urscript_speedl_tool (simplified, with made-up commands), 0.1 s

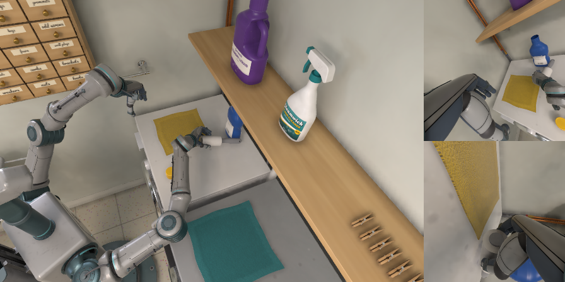R 24 988 740, 75 64 16, -22 1 98, 44, tips 17 16 122, 22 74 123, 4 75 123, -12 68 119, -27 70 107. L -239 659 647, 1 100 0, -28 0 -96, 70, tips 15 -5 122, 21 -90 122, 4 -90 123, -12 -91 119, -28 -91 104. Camera 1056, 4 80 60, 100 -5 0

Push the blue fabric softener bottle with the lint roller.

right: speedl(in_tool([0.010, 0.066, -0.003, -0.14, -0.05, -0.02]), a=5)
right: rq_move(176)
right: set_thumb([0.000, 0.000, 0.000])
right: set_index([0.000, 0.000, 0.000])
right: set_middle([0.000, 0.000, 0.000])
right: set_ring([0.000, 0.000, 0.000])
right: set_little([0.000, 0.000, 0.000])
left: speedl(in_tool([0.000, 0.000, 0.000, 0.00, 0.00, 0.00]), a=5)
left: rq_move(61)
left: set_thumb([0.000, 0.000, 0.000])
left: set_index([0.000, 0.000, 0.000])
left: set_middle([0.000, 0.000, 0.000])
left: set_ring([0.000, 0.000, 0.000])
left: set_little([0.000, 0.000, 0.000])
